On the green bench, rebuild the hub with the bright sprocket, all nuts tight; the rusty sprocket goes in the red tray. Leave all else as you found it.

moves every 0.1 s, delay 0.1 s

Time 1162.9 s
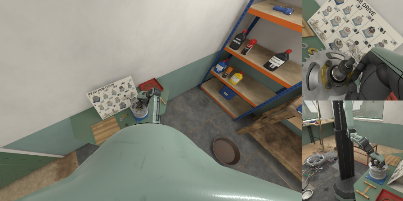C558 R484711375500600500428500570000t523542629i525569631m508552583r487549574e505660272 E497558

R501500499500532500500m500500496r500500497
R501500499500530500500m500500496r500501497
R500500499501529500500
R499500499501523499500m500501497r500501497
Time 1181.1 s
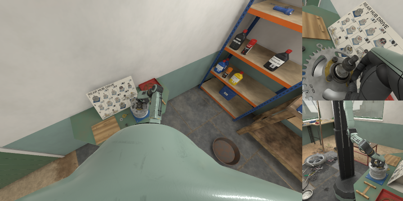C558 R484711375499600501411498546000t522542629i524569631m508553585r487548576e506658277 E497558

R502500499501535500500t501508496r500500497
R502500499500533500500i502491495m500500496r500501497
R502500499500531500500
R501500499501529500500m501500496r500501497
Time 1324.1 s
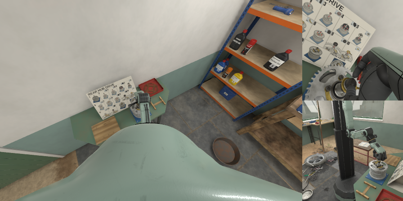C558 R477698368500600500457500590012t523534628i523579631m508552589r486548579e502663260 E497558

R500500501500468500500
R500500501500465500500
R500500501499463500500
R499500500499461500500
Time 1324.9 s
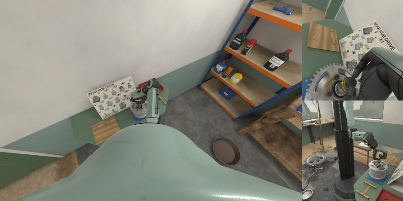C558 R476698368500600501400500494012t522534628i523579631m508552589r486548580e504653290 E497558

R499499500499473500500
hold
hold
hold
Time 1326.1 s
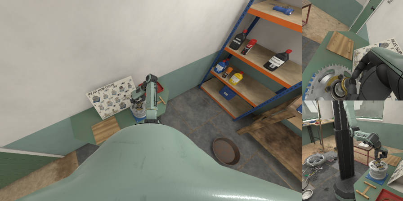C558 R476698368500600500403500476007t522538629i524575631m508552589r486548580e504650295 E497558

R501501500500523500500t501501499m500500497r500500497
R502500500500538500500t501503500m500500496r500500496
R502500499500543500500i500496499m500500496r500500497
R502500499500543500500t501504499i501495498m500500496r500501497
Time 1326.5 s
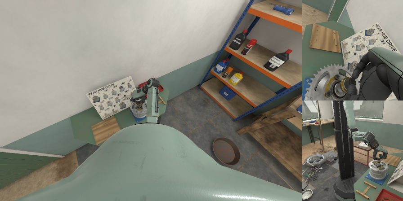C558 R477698368500600500403500524007t522537628i524574630m508552585r486548575e504657282 E497558

R502501499501541500500t501505498i501494497m500500496r500501497
R501501499501539500500t501505498i501493497m500500497r500501497
R501501499501537500500t500506498i501492497m500501497r500501497
R501501499501535500500m500501497r500501497
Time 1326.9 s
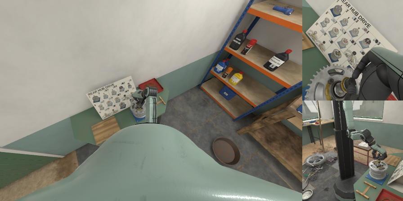C558 R477698368500600500433500575007t522537628i524574631m508553580r486550572e503662266 E497558

R501501499500533500500t501508497i502491496
R501501499500531500500m500500498r500501498
R500501499500531499500
R500501499500531499500
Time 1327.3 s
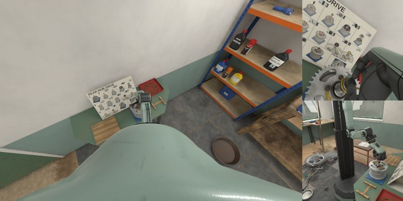C558 R478698368500600499476501597007t523537628i524574631m508553577r486551569e501663258 E497558

R500501499501530500500t500509497i501491496m500501499r500501499
R500501499501530500500
R500501500500531499500
R500501500499532499500
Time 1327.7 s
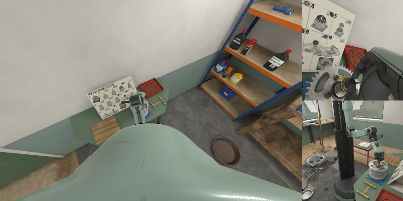C558 R478698368500600500523500597008t522537628i524574631m508554577r486552568e499663257 E497558

R500501500499533499500
R499502500500535500500
R499502500500538500500
R499502500499540499500
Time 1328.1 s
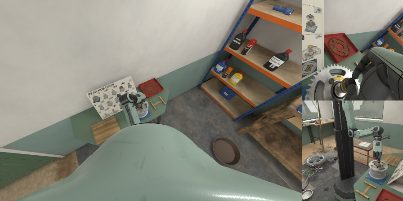C558 R477698367499600501570500572008t522537629i524574631m508554576r486552568e493661266 E497558

R499502501499541499500
R499501501499539499500
R500501501499524500500
hold
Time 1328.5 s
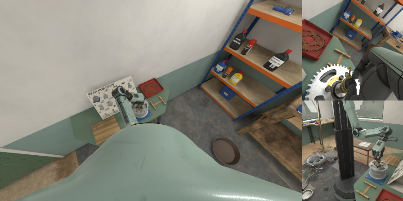C558 R477698367500600501596500528008t521537629i524574631m508554576r486552568e487657277 E497558

hold
R501500500500500500500
hold
hold
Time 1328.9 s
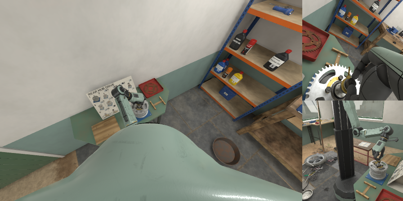C558 R477698366500600501596500527008t522537629i524573631m508554576r486552568e487657277 E497558

hold
hold
R500500500500500500500
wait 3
R501501501499499500500t501506498i501494497
R501502501499498500500t500501499i500498499
R501502501499497499500t500499500i500501500
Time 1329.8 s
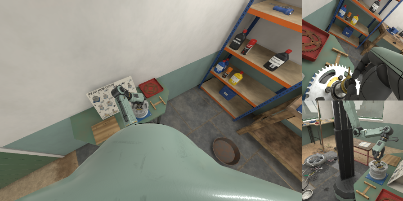C558 R477698367499600501596500528008t522537629i524573631m508554576r486552568e487657278 E497558

R501502501499494499500
R501501501500480500500t500499500i500502500
R501501501500465501500t500498500i500502500
R502501500500460500500t500496501i499504500
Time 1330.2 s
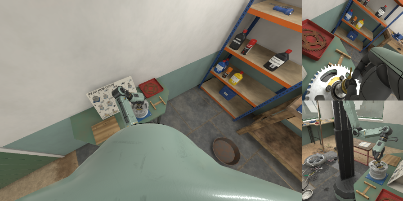C558 R478698367500600500587500549010t522536628i524575631m508554576r486552568e491660270 E497558

R502500500500460500500t500496500
R501500501501462500500t500497500
R500500502501464501500t500499500i500502500m500499503r500499502
R499500501501466501500t500502500i500501499m500499506r500498506
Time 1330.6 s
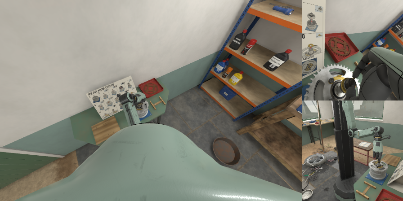C558 R478698367500600499545501589016t522531629i523578631m508554577r486552568e497663260 E497558

R500499501501468500500m500500507r500499506
R501499500501469500500m500500507r500499507
R500500501500469501500m500499506r500499505
R499500501500469501500m500499505r500498504
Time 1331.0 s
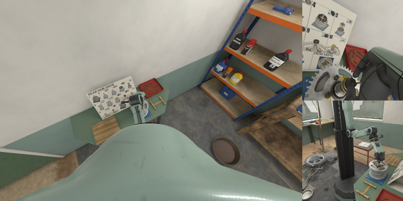C558 R478698368501600500498500600014t522533629i523579630m508553585r486550576e500663257 E497558

R499500501500469501500r500499503
R500500501500469501500
R500500501500468500500i500499500
R500500501500468500500
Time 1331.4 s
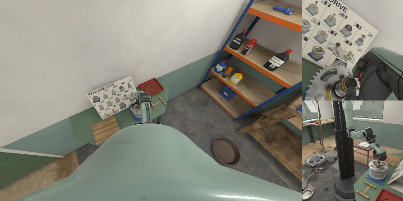C558 R477698368500600500452500588013t522534629i523579630m508553589r486549580e502662262 E497558

R500500501500466501500
R499500501500463501500
R499500501500461500500
R499500500499459500500
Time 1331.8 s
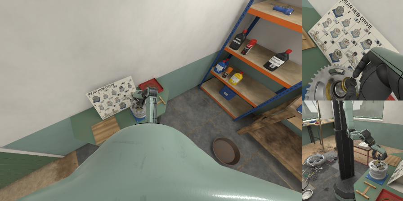C558 R477698368500600501413500550013t522534629i523578630m508553589r486549580e504659275 E497558

R499499500499456500500
R499499500499455499500
R499500500499457499500
R499499499499473500500
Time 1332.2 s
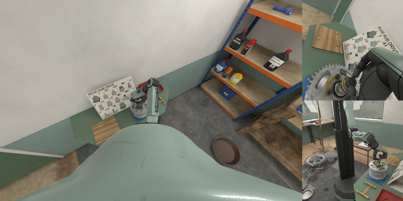C558 R476698368500600501401500486013t522534629i523578630m508553589r486549580e504651294 E497558

R499499499
hold
hold
hold
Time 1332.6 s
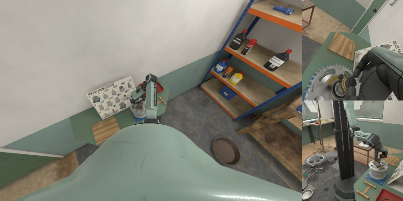C558 R476698368500600500404500471013t522534629i523578630m508553589r486549580e503649297 E497558

hold
R500500501500501500500t500503500i500497500
R500500500500502500500t500505500i500496500
R500500499500502500500i500495500
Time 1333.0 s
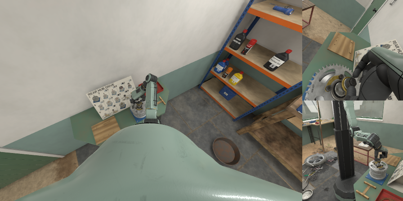C558 R476698368500600500404500472011t522535629i523577630m508553589r486549580e504650296 E497558

R500500499500503500500i500495500
R500500500500504500500t501498500i500499500
R501500500500508500500t501502498i501497498m500500498r500500498
R501501500500523500500t501506497i501494496m500500496r500500496
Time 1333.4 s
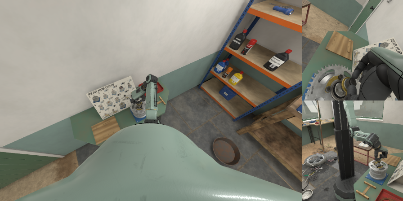C558 R476698368500600500403500477008t522536629i524574631m508553589r486549580e504651294 E497558

R502501501500538500500t501507497i501492496
R502500500500543500500t501508497i501491496m500500496r500500496
R502500499500543500500m500500496r500500497
R501501499500541500500m500500496r500500497
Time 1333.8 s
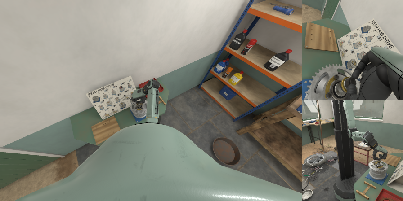C558 R477698368500600500405500532007t522537628i524574630m508553584r486549575e504658278 E497558

R501501499501539500500m500500496r500501497
R501501499501537500500
R501501499500535500500m500500497r500501497
R501501499500533500500m500500497r500501497
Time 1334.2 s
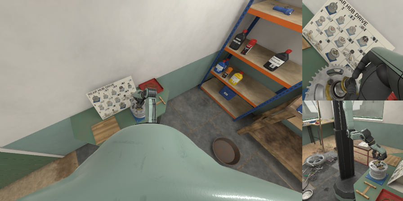C558 R477698368500600500438500579007t523537628i524574630m508553579r486550571e502662263 E497558

R500501499501532499500
R500501499501531499500m500501498r500501498
R500501499500530500500
R500501500500530500500
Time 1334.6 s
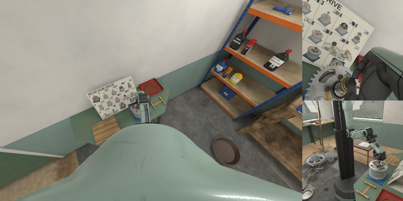C558 R478698368500600500482500598007t523537628i524574630m508553576r486551568e501663257 E497558

R500501500500531499500
R500501499500531499500
R500501500500532499500
R499501500500533499500
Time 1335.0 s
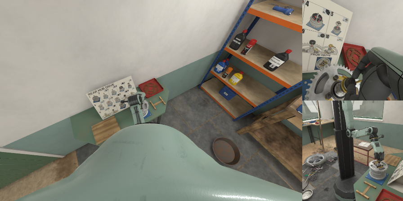C558 R478698367500600500529500596008t523537628i524574630m508554576r486551568e498663259 E497558

R499501500500535500500
R499501500499537500500
R499501500499539499500
R499501500499542499500
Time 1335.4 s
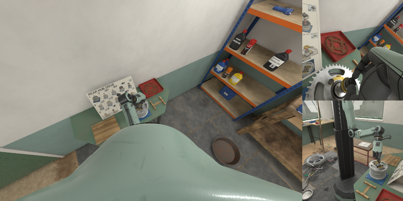C558 R478698367499600500574500567008t523537628i524574630m508554576r486551568e491660269 E497558

R499501501499539500500
R500500501499523499500
R500500501499508499500
hold
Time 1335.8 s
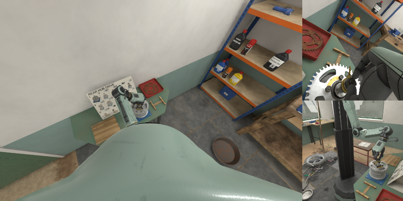C558 R478698366500600500596500528008t522537628i524574630m508554576r486551568e486657278 E497558

hold
R500501501500499500500t500506498i501494497
R500501501500498500500t500502499i500498499
R501501501499497500500t500499500i500501500
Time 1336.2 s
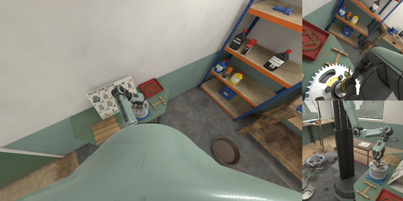C558 R477698367500600501596500528008t522537628i524574630m508554576r486551568e486657278 E497558

R501501501499494500500
R501501501500480500500t500498500i500502500
R501501501500465500500
R502500500500459500500t500497500i499502500
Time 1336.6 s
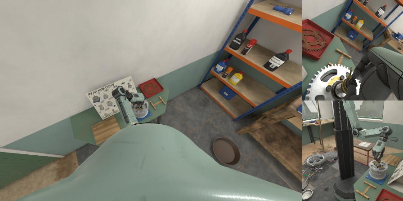C558 R478698367500600500587500549010t522535628i524575630m508554576r486551568e491660270 E497558

R501499500500460500500
R500500501500462500500t500498500i500501500
R500500502501464501500t500500501i500502500m500499503r500499503
R500500502501467501500t500501501m500500507r500499506
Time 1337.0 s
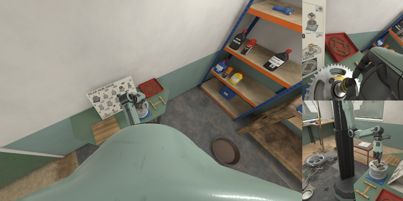C558 R477698367501600499545501589014t522533628i523577630m508554576r486551568e497663260 E497558

R500500501501468501500m500500507r500497508
R500500500501468500500t500501500m500500507r500499507
R500499501500469500500m500499506r500499505
R500500501500469501500m500499505r500500503
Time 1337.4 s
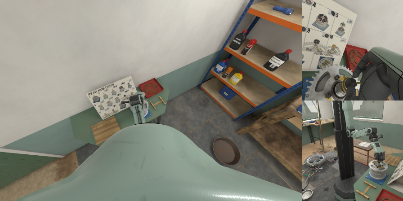C558 R477698368501600500498500600013t522534629i523578630m508553585r486549577e500663257 E497558

R500500501500469501500r500500502
R500500501500469501500m500500502
R500500501500469500500
R500500501500468500500
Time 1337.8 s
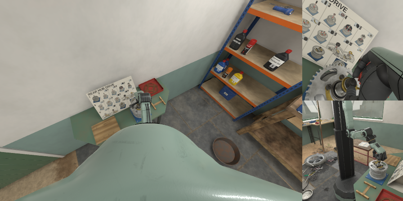C558 R477698368500600500452500588012t522534629i523578630m508552589r486549579e502662262 E497558

R499500501500465501500
R499500501499463500500
R499500501499461500500
R499500500499459500500
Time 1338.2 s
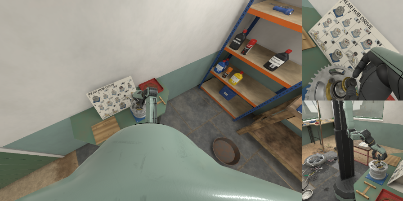C558 R477698368501600501413500550012t522534629i523578630m508552590r486549579e504659275 E497558

R499499500499457500500
R499499500499455500500
R499499500499457500500
R499499500499473500500
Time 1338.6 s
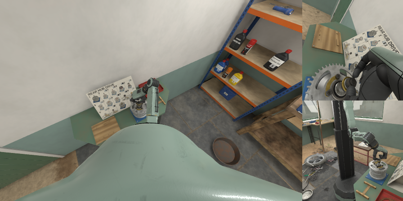C558 R476698368500600501401500486012t522534629i523578630m508552590r486549579e504651294 E497558

hold
R500500498
hold
hold
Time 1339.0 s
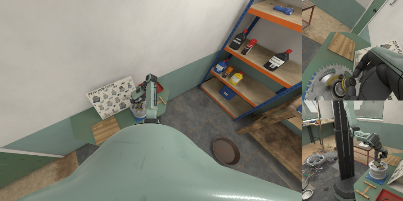C558 R476698368500600500404500471012t522534629i523578630m508552590r486549579e503649296 E497558

hold
Rt500504500i500497500
R500500500500502500500t500505500i500495500
R500500500500503500500
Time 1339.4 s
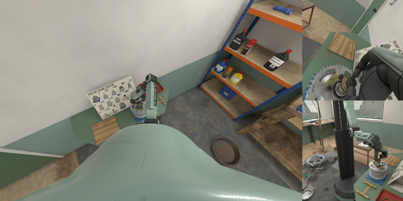C558 R476698368500600500404500471010t522536629i523577631m508552590r486549579e504650296 E497558

R500500500500503500500t500501500i501495500
R500500500500504500500t501500499i501498499m500500499
R500500500500508500500t501504497i501495497m500500496r500500497
R501501500500523500500t501507496i501492495
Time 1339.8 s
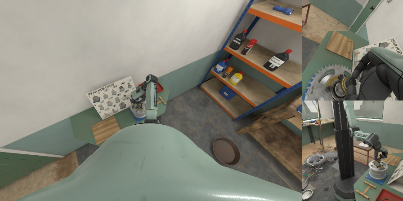C558 R476698368500600500403500478007t522537629i524574631m508552589r486549579e504651294 E497558

R502500500500538500500i501493496m500500496r500500496
R502500499500543500500t500508497i501491496m500500496r500500497
R502500499500543500500m500500496r500500497
R502500499501541500500m500500496r500500497
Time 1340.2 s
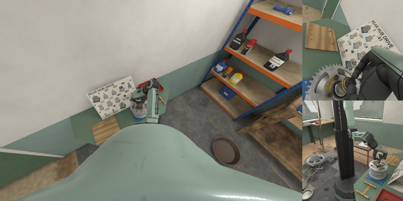C558 R477698368500600499405500532007t522538628i524574630m508552583r486549575e504658277 E497558

R501500499501538500500t501508497m500500496r500501497
R501500499500537500500
R501501499500535500500m500500497r500501497
R501501499501533499500
